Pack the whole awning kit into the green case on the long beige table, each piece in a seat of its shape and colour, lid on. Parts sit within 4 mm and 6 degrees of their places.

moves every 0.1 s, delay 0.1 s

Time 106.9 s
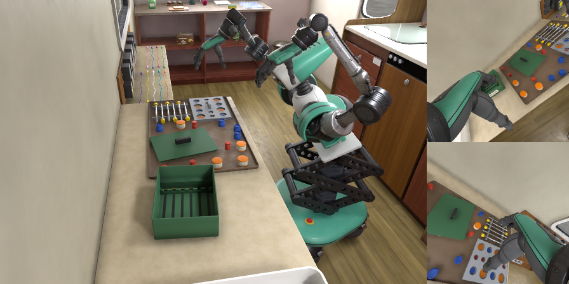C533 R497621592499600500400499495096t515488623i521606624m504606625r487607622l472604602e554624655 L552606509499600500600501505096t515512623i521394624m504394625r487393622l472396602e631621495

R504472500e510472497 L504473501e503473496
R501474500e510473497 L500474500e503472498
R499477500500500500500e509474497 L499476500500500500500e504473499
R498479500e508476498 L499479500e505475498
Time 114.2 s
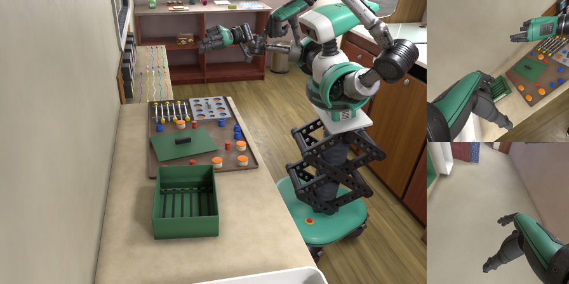C533 R489593557406527480505453412096t515488623i523606624m506606625r490540567l479539560e553622663 L551575509500600500600500505072t515512623i515394624m506456574r490460567l479461560e636582491

R507561499491515459500e500492491
R508556503493517462500e501490493 L500500500
R509552507495518466500e501491494
R510545509496519470500e501491494
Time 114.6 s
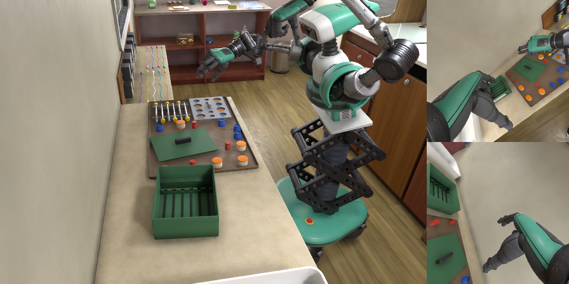C533 R494624556441580489451453427096t515488623i523606624m506606625r490540567l479539560e553620660 L551575509500600500600500505072t515512623i515394624m506456574r490460567l479461560e636582491

R510539511497520474500e501492494
R510534512498520478500e501493494
R509528512499519481500e501494494
R508525512500517484500e501495496
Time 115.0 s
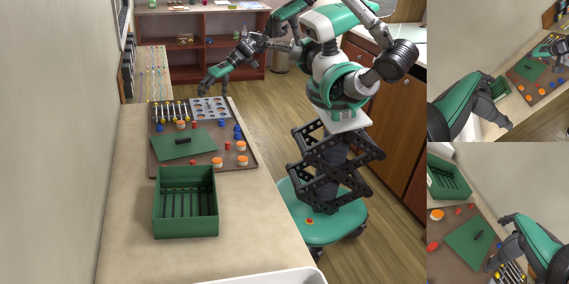C533 R500642561474597496418476449096t515488623i523606624m506606625r490540567l479539560e553616658 L551575509500600500600500505072t515512623i515394624m506456574r490460567l479461560e636581491

R508520510500515487500e501495496
R507515509500513490500e501496498
R505511508501510492500e501497498
R504508506501508494500e500499496
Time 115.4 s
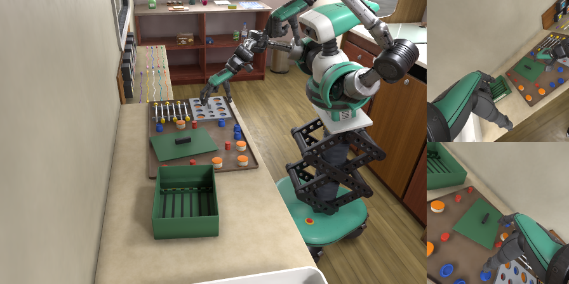C533 R504652566494600499405494470096t515488623i523606624m506606625r490540567l479539560e554615656 L551575509500600500600500505072t515512623i515394624m506456574r490460567l479461560e636581491

R502504504500505497500e500498498
R501503502500502499500
hold
hold
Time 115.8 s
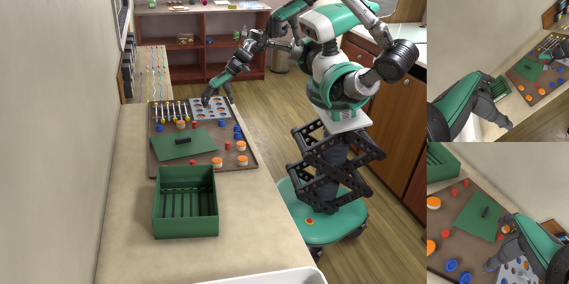C533 R505654568500600500402500478096t515488623i523606624m506606625r490540567l479539560e554614656 L551575509500600500600500505072t515512623i515394624m506456574r490460567l479461560e636582491

R501501498t500502501i500495501m500498500 Lt500498501i500502501
R502502496t500507501i500489501m500492500 Lt500493502i500507502
R502504494500499500500t500511501i500486501m500488500 Lt500488501i500512501
R503506492t500512501i501488500m500488500 Lt500487500i500511500
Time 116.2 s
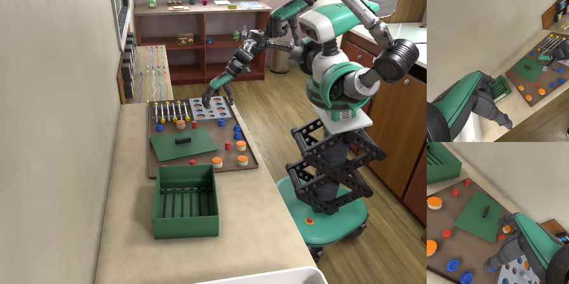C533 R506655567500600500403500478091t515493624i523596626m506601625r490540567l479539560e554614655 L551575509500600500600500505064t515508624i515401626m506456574r490460567l479461560e636582491

R504509489500498500500t500512500i501489500m500488500 Lt500491500i500508499
R505511487500498500500t500512500i500489500m500488500 Li499509500
R505512485500498500500t500512500i500489500m500488500 Lt500496499i500512500
R506512484500497500500t500512500i500488500m500488500 Lt500491500i500512500
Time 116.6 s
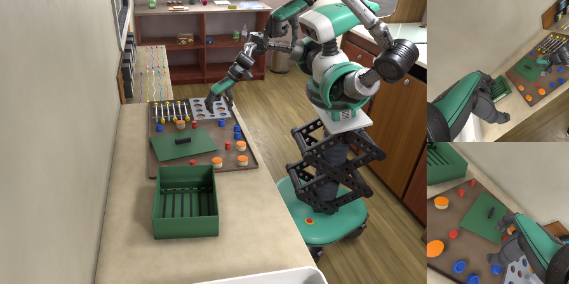C533 R508659562500600500403500475059t515508624i524581626m506585625r490540567l479539560e553616652 L551575509500600500600500505046t515497625i515414626m506456574r490460567l479461560e636582491

R506512484500497500500t500510500i500490500m500488500 Lt500490500i500511500
R506513484500497500500t500510500m500495500 Lt500490500i500512500
R506513484500497500500t500503500m500495500 Lt500491500i500512500
R505513484500497500500t500503500m500496500e502502487 Lt500491500i500511500
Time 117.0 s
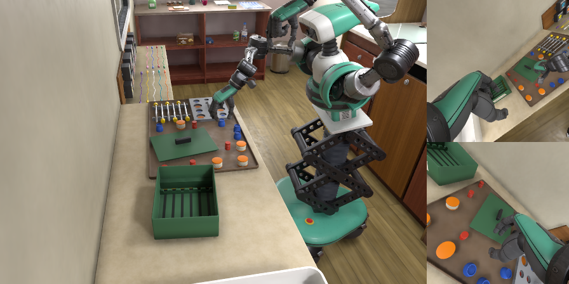C533 R510664555500600500404500471036t515520625i524570626m506573625r490540567l479539560e553619646 L551575509500600500600500505029t515486625i515428626m506456574r490460567l479461560e636582491

R505513483500497500500t500502499i500498499m500498499r500500499e502503486 Lt500490500i500506500
R506512483500497500500t500510498i499495499m500496499r500500498l500501498 Lt500489500i500504500
R506514484500498500500t500502500i500499500m500499500r500500499l500501500 Lt500496499i501506499
R505513485500498500500t500506499i500498499m500496499r500500499l500500499 Lt502485495i503517494m500500498r500500497l500499498
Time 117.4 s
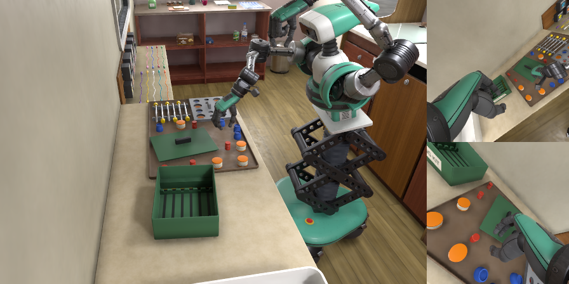C533 R512671547501600501406501466025t515527623i523566625m506568625r490540565l479539559e554621640 L551575509500600500600500505010t515473625i515438626m506456574r490460567l479461560e636582491

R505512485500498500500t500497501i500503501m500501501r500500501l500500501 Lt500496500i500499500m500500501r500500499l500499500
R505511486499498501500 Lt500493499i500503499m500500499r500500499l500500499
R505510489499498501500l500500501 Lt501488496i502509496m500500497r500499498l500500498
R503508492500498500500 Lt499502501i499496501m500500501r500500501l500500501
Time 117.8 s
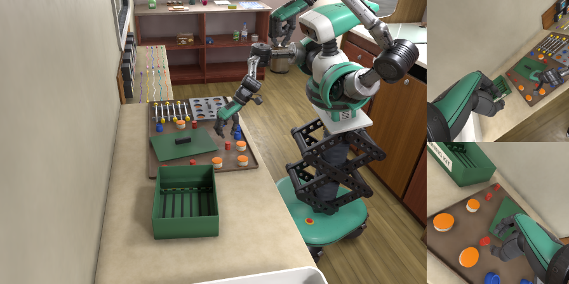C533 R514676541500600500407500464028t515525624i523569626m506569626r490540566l479539559e555624634 L551575509500600500600500505000t516464623i517446624m506456573r490460565l479461559e636582491

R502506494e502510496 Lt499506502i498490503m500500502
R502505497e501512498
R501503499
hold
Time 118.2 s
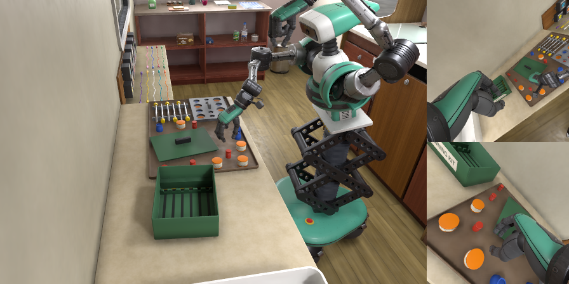C533 R515679539500600500407501462029t515525624i523569626m506569626r490540566l478539560e556628632 L551575509500600500600500505004t515467624i516440625m506456575r490460566l479461560e637581491

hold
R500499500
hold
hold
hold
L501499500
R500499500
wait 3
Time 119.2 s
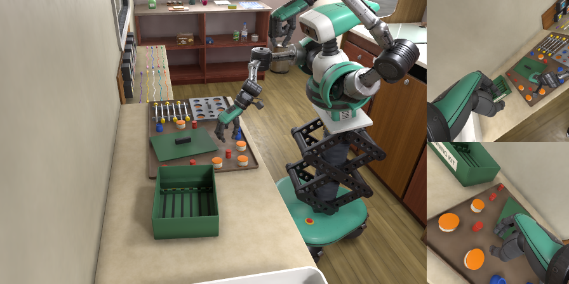C533 R515679539500600500407500462029t515525624i523569626m506569626r490540566l478539560e556629632 L552575509500600500600500505005t515468624i516440625m506456575r490460566l479461560e637581491

R501497495500497500500
R501495490500493500500
R500496483500488500500
R500498479500486500500
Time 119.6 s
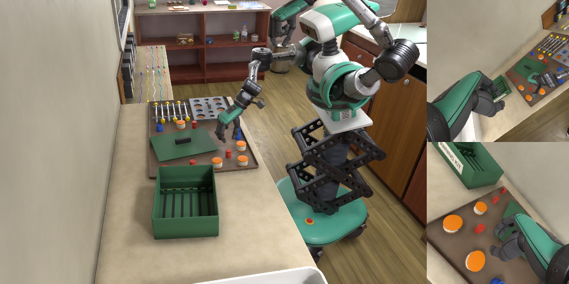C533 R515678536500600501410501456029t515525624i523569626m506569626r490540566l478539560e557628631 L552575509500600500600500505005t515468624i516440625m506456575r490460566l479461560e637581491

R500499477499485500500
R500501477499485500500
R500503482499488501500
R500504488500492501500
